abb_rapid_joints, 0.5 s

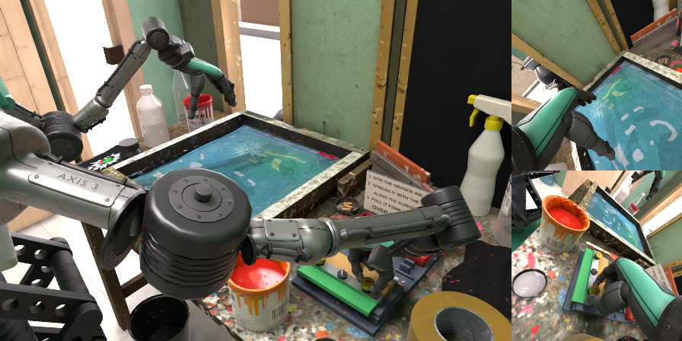R joints 65 49 -64 41 113 -83 -104, 528 -401 78, 0 1 -100, 6 100 1, 7, tips 15 31 123, 15 63 125, 7 44 71, -10 40 63, -21 39 57. L joints 38 7 -18 107 5 -99 20, 556 126 234, 0 0 -100, -100 0 0, 96, tips 15 12 123, 21 -106 124, 4 -106 125, -13 -107 122, -28 -104 102. Torso joints 259. Base. Camera 118 -705 597, 48 72 -51, 81 -58 -7
T_ROB_R: MoveAbsJ [64.9,48.8,-63.9,41.2,113.1,-83.0,-104.2], vmax, fine, tool0;
T_ROB_R: g_MoveTo 7.0;
T_ROB_R: Set_thumb [15.3,31.3,123.4];
T_ROB_R: Set_index [15.3,62.6,124.9];
T_ROB_R: Set_middle [6.6,43.9,71.3];
T_ROB_R: Set_ring [-10.2,40.2,62.7];
T_ROB_R: Set_little [-21.2,39.3,56.8];
T_ROB_L: MoveAbsJ [37.7,7.2,-18.2,106.6,5.1,-99.1,19.7], vmax, fine, tool0;
T_ROB_L: g_MoveTo 96.0;
T_ROB_L: Set_thumb [15.0,12.0,123.1];
T_ROB_L: Set_index [21.1,-105.7,124.2];
T_ROB_L: Set_middle [4.0,-106.2,125.3];
T_ROB_L: Set_ring [-12.6,-106.9,121.5];
T_ROB_L: Set_little [-28.1,-104.4,102.2];
Set_torso [259.1];
Set_base [0.0,0.0,0.0];

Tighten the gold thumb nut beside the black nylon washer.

T_ROB_R: MoveAbsJ [53.7,70.6,-66.0,79.7,104.7,-40.4,-41.1], vmax, fine, tool0;
T_ROB_R: g_MoveTo 0.0;
T_ROB_R: Set_thumb [17.0,44.8,119.0];
T_ROB_R: Set_index [17.9,46.2,119.2];
T_ROB_R: Set_middle [6.7,44.0,65.4];
T_ROB_R: Set_ring [-10.1,41.2,57.3];
T_ROB_R: Set_little [-21.0,40.1,52.7];
T_ROB_L: MoveAbsJ [37.7,7.2,-18.3,106.6,5.1,-99.1,19.8], vmax, fine, tool0;
Set_base [-0.1,0.0,0.0];
